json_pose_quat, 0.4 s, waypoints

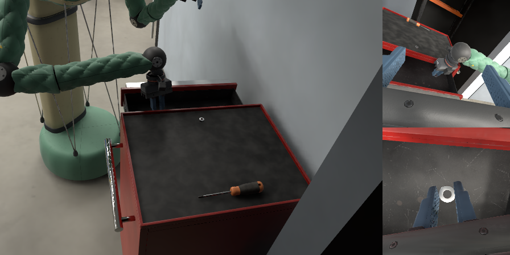R 703 -264 915, 26 -13 -96, -46 -89 0, 22. L 578 89 1214, 53 -84 -7, -81 -53 26, 110. Camera 1215 -1139 1768, -28 69 -67, 86 49 14
{"right": {"position": [0.703, -0.264, 0.915], "rotation": [0.035, 0.961, -0.233, 0.143], "gripper": 0.022}, "left": {"position": [0.578, 0.089, 1.214], "rotation": [0.404, 0.682, -0.268, 0.548], "gripper": 0.110}}

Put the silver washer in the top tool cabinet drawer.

{"right": {"position": [0.701, -0.262, 0.871], "rotation": [0.035, 0.961, -0.235, 0.143], "gripper": 0.000}, "left": {"rotation": [0.404, 0.681, -0.268, 0.549]}}
